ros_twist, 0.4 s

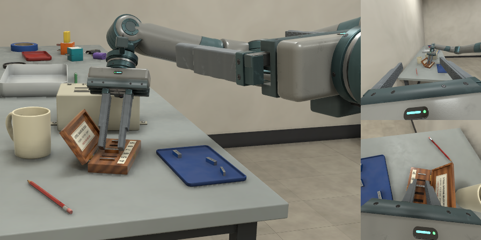R 605 -511 41, 23 55 -80, 92 -39 0, 29. L 580 81 332, 20 -98 -7, -98 -20 5, 128. Camera 835 662 429, -30 -92 -27, -95 30 3

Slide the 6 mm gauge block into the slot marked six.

right_twist: {linear: {x: -0.002, y: -0.001, z: -0.006}, angular: {x: 0.07, y: -0.03, z: 0.00}}
right_gripper: {position: 0.000}
left_twist: {linear: {x: 0.000, y: 0.001, z: 0.000}, angular: {x: 0.00, y: 0.00, z: 0.00}}
left_gripper: {position: 0.128}
